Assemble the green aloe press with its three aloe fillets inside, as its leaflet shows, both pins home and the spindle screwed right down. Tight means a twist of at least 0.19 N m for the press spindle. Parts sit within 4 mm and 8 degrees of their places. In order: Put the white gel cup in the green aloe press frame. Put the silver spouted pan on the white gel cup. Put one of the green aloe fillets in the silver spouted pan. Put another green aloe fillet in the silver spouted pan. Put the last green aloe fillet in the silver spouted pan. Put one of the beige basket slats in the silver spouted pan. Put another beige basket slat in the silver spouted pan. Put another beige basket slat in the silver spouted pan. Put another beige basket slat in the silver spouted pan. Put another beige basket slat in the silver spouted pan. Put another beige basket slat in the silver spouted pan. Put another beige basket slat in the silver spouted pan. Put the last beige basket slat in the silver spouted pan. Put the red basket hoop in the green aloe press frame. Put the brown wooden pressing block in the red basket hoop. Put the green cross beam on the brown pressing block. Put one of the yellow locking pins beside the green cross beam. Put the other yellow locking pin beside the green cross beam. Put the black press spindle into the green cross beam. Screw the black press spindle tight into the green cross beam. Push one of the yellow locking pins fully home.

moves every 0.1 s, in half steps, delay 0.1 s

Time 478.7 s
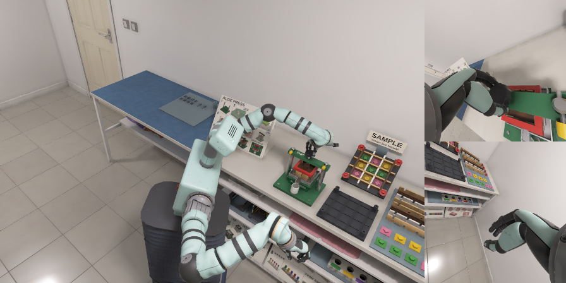C537 R580730389500600500600500493018t513524605i520554605m505554605e493718372 L642748554501600500503500400044t513488604i520432605m506431605e577692567

L497498503499606498500e473512602
L497498503499606498500
L499500502501606498500
L499500502502606499500
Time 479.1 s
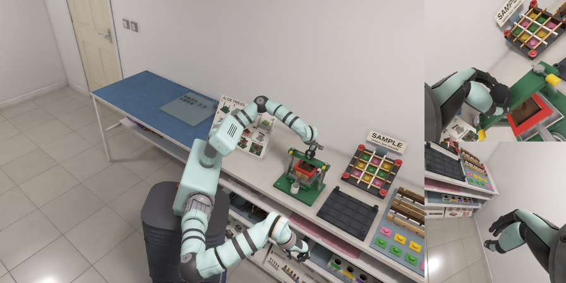C537 R580730389500600500600500493018t513524605i520554605m505554605e493717372 L642748554501600499432500426044t513489605i520433606m505432605e571694589

L497500503500606500500
L499500504500604500500t501471493i499513498m501513497
L499500504499606498500
L499500504499606498500t501472493
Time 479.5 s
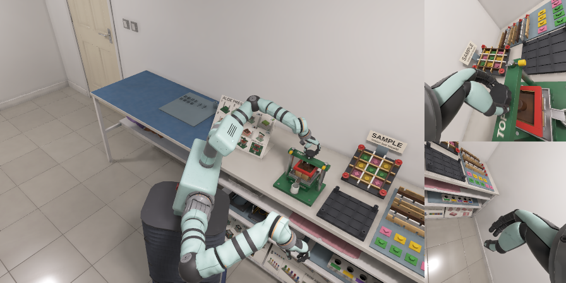C537 R580730389500600500600500493018t513524605i520554605m505554605e493717372 L642748554501600500400501497043t513489605i520433606m505432605e565705607

L499500504500604500500t500473494
L501500504500604500500t500474494i498512498m500513497e516530499
L501500502500606500500m500512497
L501500502498606501500
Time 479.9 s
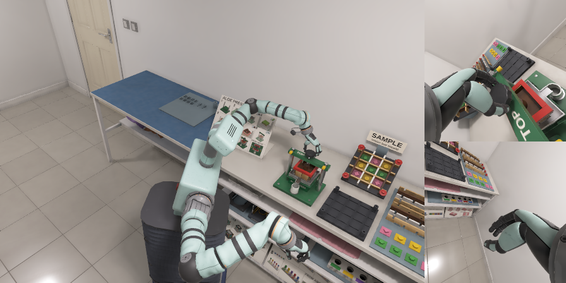C537 R580730389500600500600500493018t513524605i520554605m505554605e493717372 L642748554501600500428500570044t513489605i521433606m506432605e565712611

Re502496501 L501498502498606501500t500475494e568546448
L500500500500586500500e564548443
L500500500500560500500e549546449
L498498499500546500500
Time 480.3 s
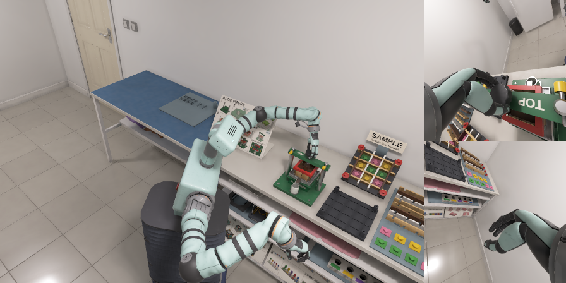C537 R580730389500600500600500493018t513524605i520554605m505554605e493718372 L642748555502600499494501600044t514489605i520433605m506432605e576720602

L498498499501542502500
L498496499501540502500e548562425
L498502501500528500500e540554433
hold
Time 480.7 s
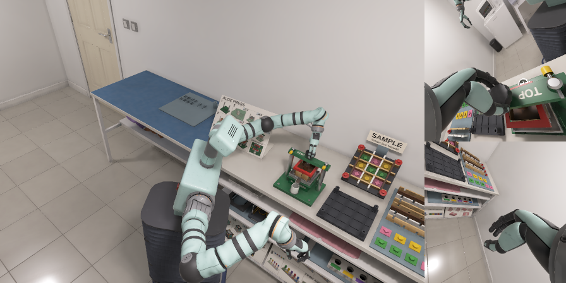C537 R580730390500600500600500493018t513524605i520554605m505554605e493718372 L642748555501600499527501596044t514488605i520433605m506432605e585731591

L498502499
hold
hold
L501502502501500502500t499487498i499507499m500506499
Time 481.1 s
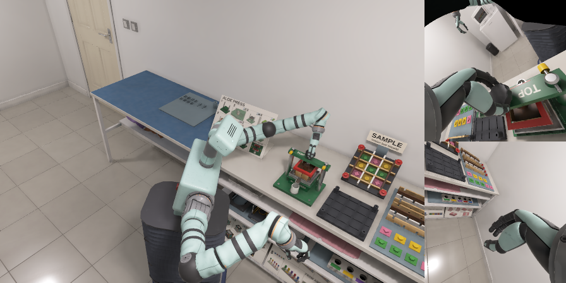C537 R580730389500600500600500493018t513524605i520554605m505554605e493718372 L642748555502600499531501595044t514488605i520432605m506432605e587734587

L501502502501492502500t499500500i500501500m500501500
L501502502501456502500t500501500i500499500m500499500
L499502502501416502500t500501500i500498500m500499500e474558558
L499502504500398500500t501501500i500498500m500498500
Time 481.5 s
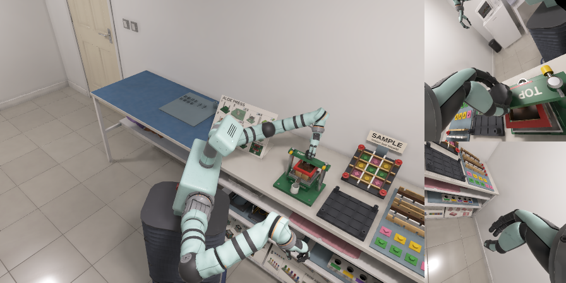C537 R580730389500600500600500493018t513524605i520554605m505554605e493717372 L642748554501600500518500598047t513491605i521431605m506431606e586737590

L497498505499394498500t501502500i500498500m500497500
L496494501499392496500t500508500i499492500m500492500
L496496499498394499500i499490500e469500541
L496498499498394499500t499505500i499494500m500496500
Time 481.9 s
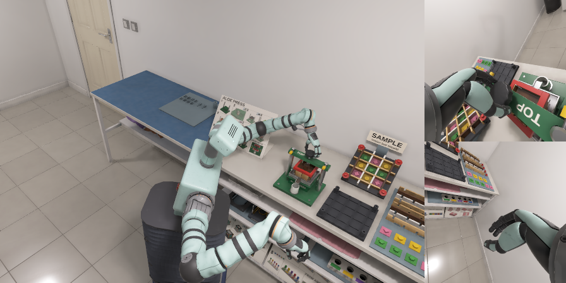C537 R580730390500600500600500493018t513524605i520554605m505554605e493718372 L643749555501600502442499582054t514493605i521427606m506427606e578744605

L498498499498394499500i500501500
L498498501499396498500e505464494
L498496501500396500500
L498496499500396500500
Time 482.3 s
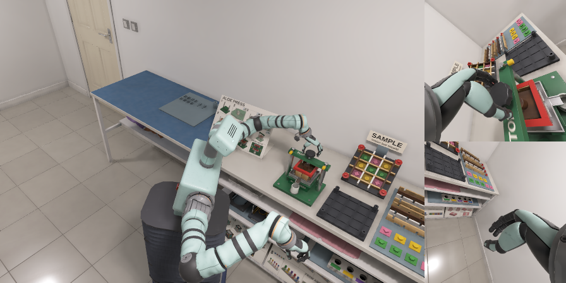C537 R580730389499600500600500493018t513524605i520554605m505554605e493718372 L642749555500600502401500515063t513498605i520423606m506423606e575738608

L498496499499396498500
L498496499500394500500
L498498499500396500500e526412427
Re502496501 L498498499502396501500e514390414
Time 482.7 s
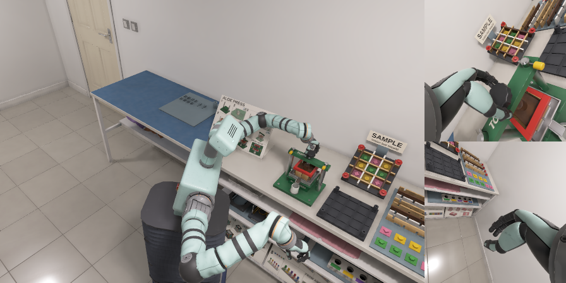C537 R580730389499600500600501493018t513524605i520554605m505554605e493718372 L642749555499600500420499440063t513498605i520423606m506423606e580725598

L496496501502396501500e505386394
L497494503502404499500e496394378
L497494505502414499500
L498488507501434498500
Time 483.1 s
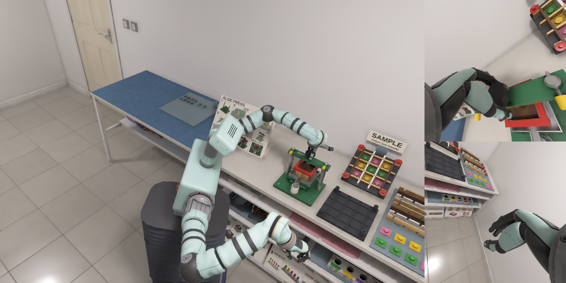C537 R580730389499600500600501493018t513524605i520554605m505554605e493718372 L642750554497600500484500401063t513498605i520423606m506423606e580701577

L500490506501468498500
hold
L497500505500500500500
hold
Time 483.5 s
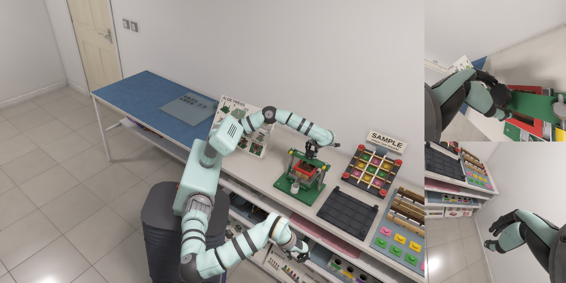C537 R580730389499600500600500493018t513524605i520554605m505554605e493717372 L643748554499600500515500401063t513498605i520423606m506423606e579694563

hold
Lt500495500i500504500m500505500
L497498503t500490500i500509500m500510500
Lt500488500i500511500m500512500
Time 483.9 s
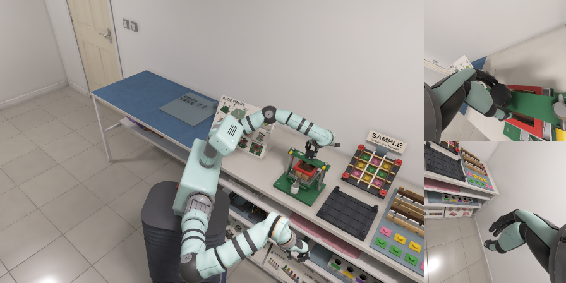C537 R580730389500600500600500493018t513524605i520554605m505554605e493718372 L643749554499600500515500401061t513498605i520424606m506424606e579694563

Lt500498500i500500499m500501500
Lt500490499i499503500m499504499
Lt501479496i499508499m499509497
Lt502471494i499513499m499513497
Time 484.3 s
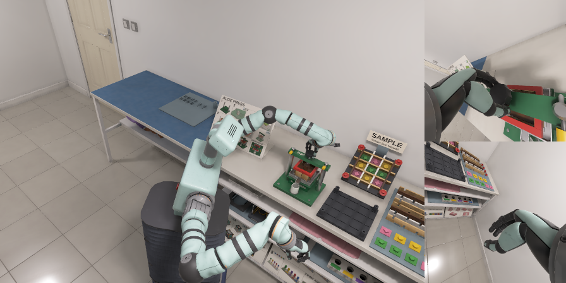C537 R580730389500600500600500493018t513524605i520554605m505554605e493718372 L642749555499600500515500401047t513490605i520431605m505431605e579694563

Lt502473494
L497498505500520500500t502471493i499515498m500516496e494494508
L497500505500562500500m500516496
L497500505498592501500
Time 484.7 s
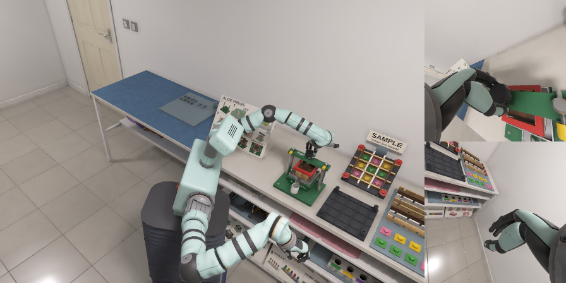C537 R580730389499600500600501493018t513524605i520554605m505554605e493718372 L643749554499600501502501400044t513489605i520433605m505432605e578693564

L497500505496604499500
L497500505498606499500
L499500502498606501500
L499500502498606501500
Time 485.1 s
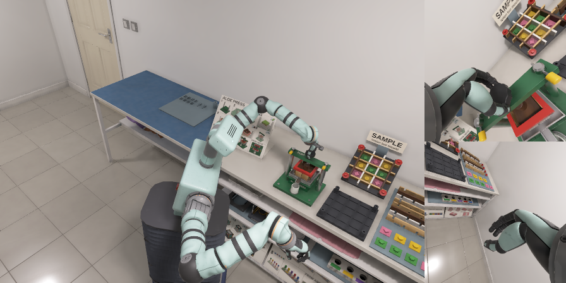C537 R580730389500600500600500493018t513524605i520554605m505554605e493718372 L642749554499600500431499427044t514489605i520433605m505433605e572693586

L499500502496606499500t500471493i498513498m501514497
L497500505496606499500
L497500505498606501500
L499500504498606501500t500472493m500513497
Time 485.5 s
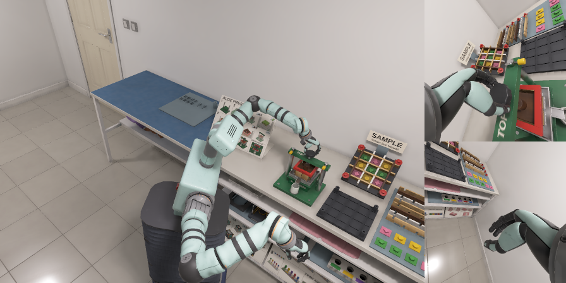C537 R580730389500600500600500493018t513524605i520554605m505554605e493718372 L642749554499600500400499499044t514489605i520433605m505433605e566703605

L499500504496606501500t499473494i499512498
L499500504496606501500
L499500504496606501500
L501500504496606501500
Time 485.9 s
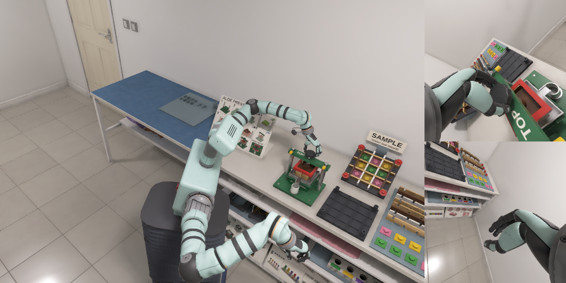C537 R580730389500600500600500493018t513524605i520554605m505554605e493718372 L642749554498600501430498571044t514489605i520433605m505432605e565712611

L501500502498606501500
L501500502498596499500e563546441
L501498502498574501500
L498498501499560502500
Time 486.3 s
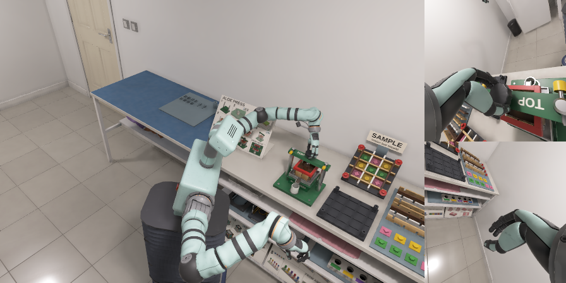C537 R580730389499600500600500493018t513524605i520554605m505554605e493718372 L642749555499600500496500600044t514489605i521433605m505432605e576720602

L496496501498554501500
L499500502500536500500e546558423
L499504502502516499500t499475494
hold
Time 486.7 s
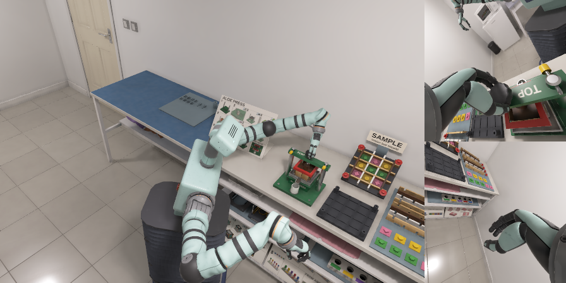C537 R580730389500600500600500493018t513524605i520554605m505554605e493718372 L643749555499600499528501596044t514488605i521432605m505432605e586733589

L499502502501500502500
hold
hold
L496500501t500485497i499508499m500508498
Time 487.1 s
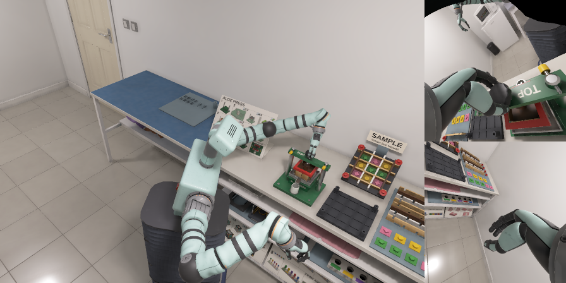C537 R580730389500600500600500493018t513524605i520554605m505554605e493718372 L642749555499600500529501596044t512488605i521432605m505432605e587733587

L496500501501494498500t500497500i500501500m500502500
L496500501501456498500t500501500i500499500m500499500
L497500503500416500500t500501500i500498500m500498500e471556561
L497498505500398500500t501501500i500498500m500498500
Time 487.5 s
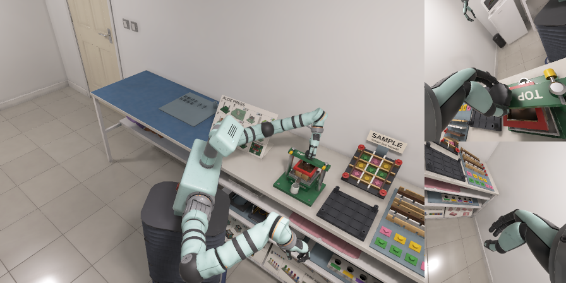C537 R580730389499600500600501493018t513524605i520554605m505554605e493718372 L642749554499600501506499600047t511491604i521431605m505431605e585737591

L497496503499394498500t501502500i500497500m500498500
L496496501499394498500t501507500i499493500m500493500e461516552
L496496501498394499500t500508500i499491500m500491500
L498496501498394499500t500506500i499495500m500494500
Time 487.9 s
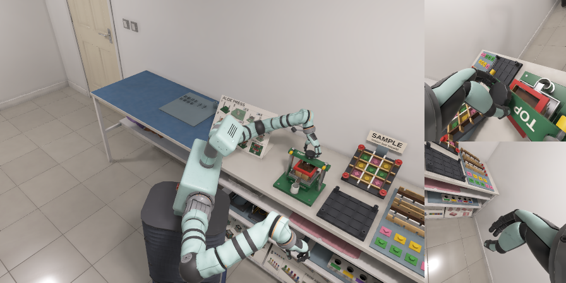C537 R580730390500600500600500493018t513524605i520554605m505554605e493718372 L642749555499600501433498574057t512495605i521425605m505425606e577743605

L498498499499396498500t500502500i499500500m500499500
L498498499499396498500m500502500
L498496501498396499500
L498496501499394498500
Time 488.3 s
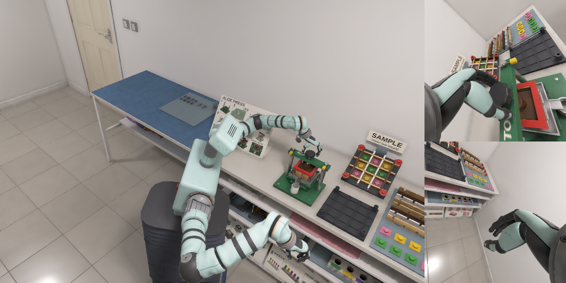C537 R580730389499600500600500493018t513524605i520554605m505554605e493718372 L642749555499600500400499503063t512498605i520423605m505422606e574736609

L498496499500394500500
L498496499500396500500
L498496499500398500500e526422429
Re504498501 L498496499502402499500e515404420
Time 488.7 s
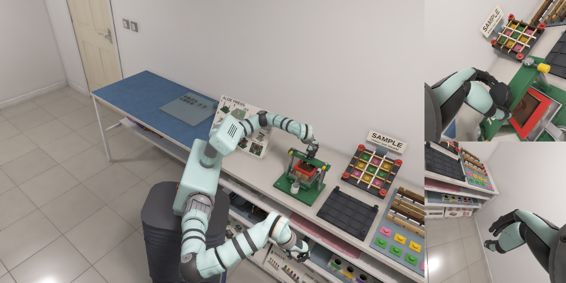C537 R580730389499600500600501493018t513524605i520554605m505554605e493718372 L642750555500600499428499431062t512498605i520423605m505423606e579723599

L496496499502408501500e507398406
L496496501501416502500e498398390
L497496503500420500500e490412378
L498492507501426498500
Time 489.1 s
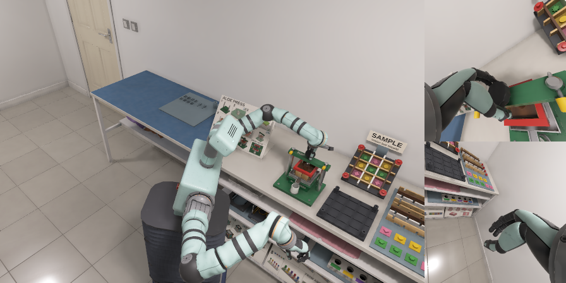C537 R580730389499600500600501493018t513524605i520554605m505554605e493718372 L642750554498600499488499401062t512498605i520423605m505423606e580701579

L500490506501452498500
L500494506501482498500
hold
hold
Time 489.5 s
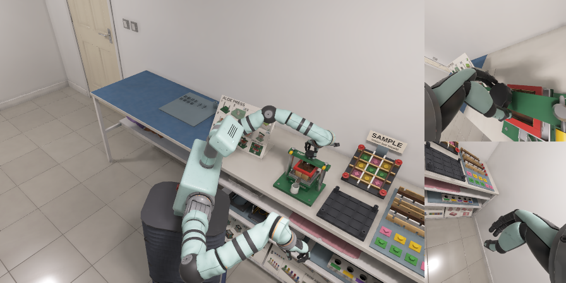C537 R580730389499600500600501493018t513524605i520554605m505554605e493718372 L642749555501600500518499402062t512498605i520423605m505423606e578693562

hold
L496498501
Lt500496500i500504500m500504500
Lt500490500i500510500m500510500
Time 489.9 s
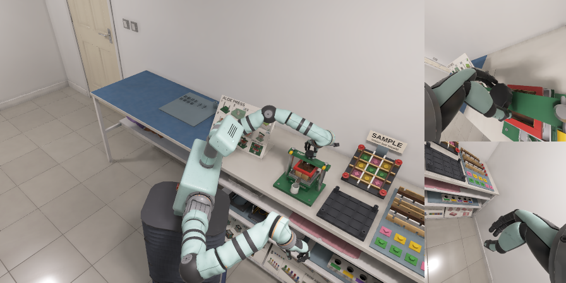C537 R580730389500600500600500493018t513524605i520554605m505554605e493718372 L642749555501600500517500401062t512498605i520424605m505423606e578693562

Lt500488500i500511500m500512500
Lt500498500i500501500m500501500
Lt501490500i500502500m500502499
Lt501479497i499508499m500507498
Lt502471494i499513499m500513497
Li499513498
L497498505500516500500t502471492i499516497m500515496
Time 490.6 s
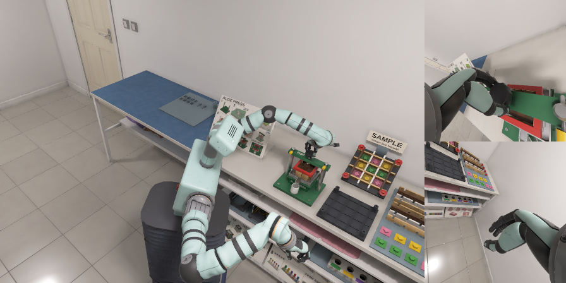C537 R580730389500600500600500493018t513524605i520554605m505554605e493718372 L642749554501600500517500401044t513489605i520432605m505432605e578693562

L497498505501556502500e489496554
L497498505500590500500
L497498503499604498500
L497498503500606500500
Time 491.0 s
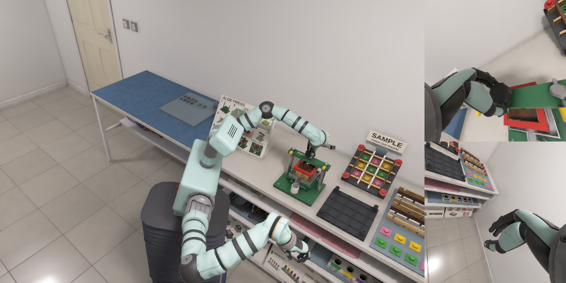C537 R580730389500600500600500493018t513524605i520554605m505554605e493718372 L642749555500600500479500402044t513489604i520433605m505433605e575692574

L499498502500606500500
L499498502500606500500t502472494i498514498m499513497
L497498503500606500500
L497498503499608498500t502474494i498513498m500512497
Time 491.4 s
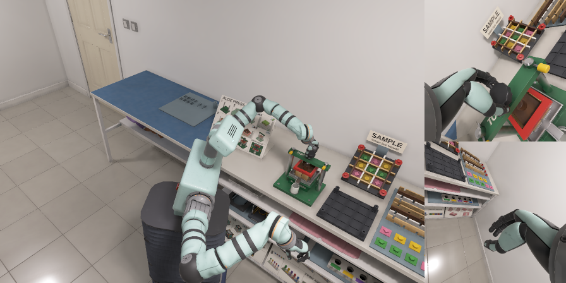C537 R580730389500600500600500493018t513524605i520554605m505554605e493718372 L642749555500600501415501447044t513489604i520433605m505433605e570698596

L497498503498608499500t501475494i499513498
L497500503498606501500t501476495
L497500503500606500500t501475494
L499500502499606498500
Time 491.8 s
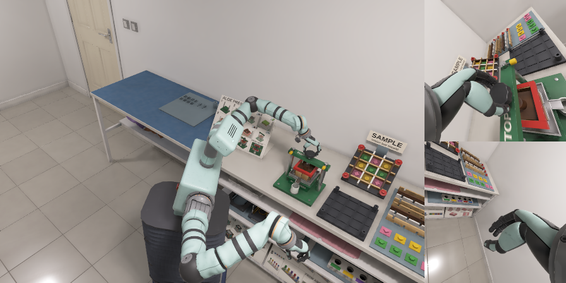C537 R580730390500600500600500493018t513524605i520554605m505554605e493718372 L642749555500600501403500524044t513489604i520432605m505433605e564708610

L499500502499604498500
L499500502498604501500e540526475
L498498501499606502500
Re502496501 L498498501500600500500e567546446
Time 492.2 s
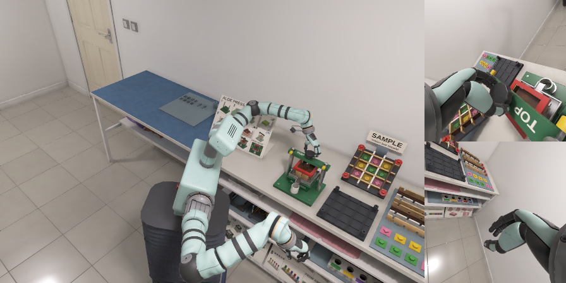C537 R580730389500600500600500493018t513524605i520554605m505554605e493718372 L642749555501600500449500586044t514488604i520432605m505432605e568715610

L498498501499582498500e566552442
L496498499500566500500e560556438
L496496499501558502500e562566422
L496500501501540502500e549556433
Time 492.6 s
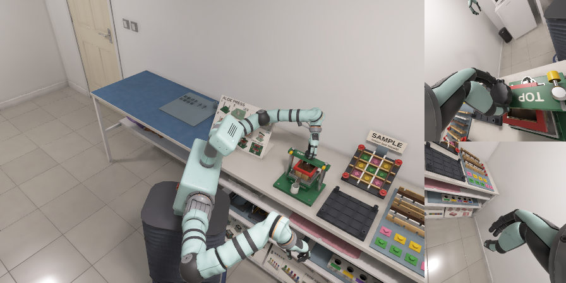C537 R580730390500600500600500493018t513524605i520554605m505554605e493718372 L642749555502600499511500599044t514488604i521432605m505432605e580725599

L498502501500518500500
L496500501
hold
Lt500476495
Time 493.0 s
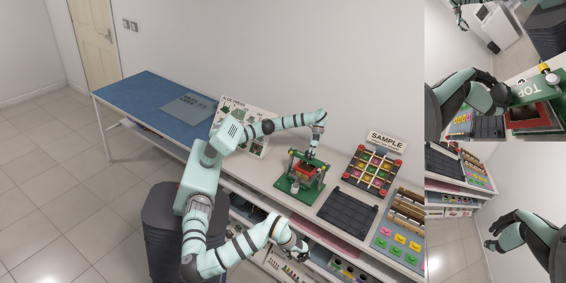C537 R580730389500600500600500493018t513524605i520554605m505554605e493718372 L642749555501600499528501596044t513488604i521432605m505432605e585732591

L498498501502500501500t500488499i499506500m500506499
L498498499503500503500t501500500i500499500m500500501e509506481
L498498499501474504500t500501500m500499500e496524507
L496498499501430502500t500501500i500498500m500498500
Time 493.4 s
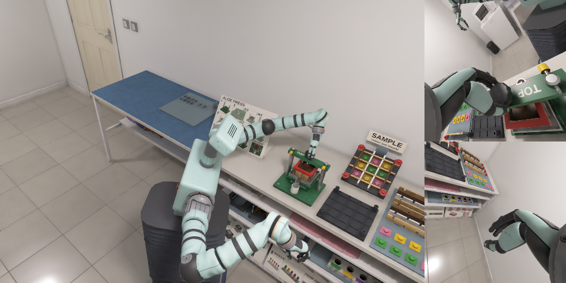C537 R580730389500600500600500493018t513524605i520554605m505554605e493718372 L642749555500600500528500596045t513490605i521432605m505432605e586732590

L497498503500402500500t500501500i500498500m500498500
L497496503499394498500t501502500i500497500m500496500
L496496501499394498500t501508500i500492500m500491500
L496496499499396498500t500507500
